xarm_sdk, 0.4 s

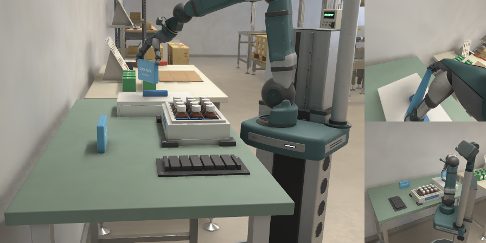R 197 -500 196, 34 -8 -94, -23 -97 0, 96, tips 15 -24 117, 21 114 119, 4 113 122. Base. Camera 1356 669 393, -74 -63 -26, -65 76 2
arm.set_servo_cartesian([196.7, -500.3, 196.4, -179.8, -20.4, -13.1])
arm.set_gripper_position(850)
arm.move_thumb(15.4, -24.4, 116.8)
arm.move_index(21.4, 113.7, 119.2)
arm.move_middle(4.0, 113.4, 122.0)
base.move(0.0, 0.0, 0.0)

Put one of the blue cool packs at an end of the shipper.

arm.set_servo_cartesian([236.2, -512.1, 195.9, -180.0, -21.0, -9.8])
arm.move_thumb(12.4, -9.4, 121.8)
arm.move_index(20.6, 88.7, 125.3)
arm.move_middle(5.0, 92.4, 126.0)
base.move(0.1, 0.0, 0.0)
